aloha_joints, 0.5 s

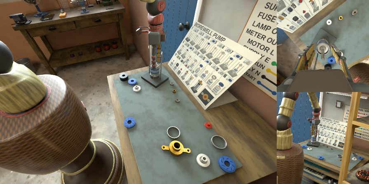R joints 8 24 28 86 0 42 42, 635 -86 133, 0 0 -100, -77 -64 0, 64. Torso joints 299. Base. Camera 218 -561 555, 36 59 -72, 81 -58 -8
[0.143, 0.418, 0.487, 1.493, -0.001, 0.734, 0.733, 0.49, 0.299, 0.000, 0.000, 0.000]

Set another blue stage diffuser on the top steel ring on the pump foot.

[0.142, 0.312, 0.416, 1.504, -0.001, 0.900, 0.743, 0.51, 0.299, 0.000, 0.000, 0.000]
